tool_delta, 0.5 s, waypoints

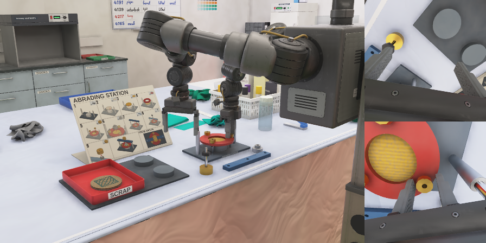R 205 523 1611, 0 100 0, 57 0 82, 37. L -13 425 1363, 0 100 0, -93 0 37, 110. Base. Camera 596, 0 28 96, 100 2 0

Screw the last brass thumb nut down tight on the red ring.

R499500500500500363500 L500501500501500500500 B500500500
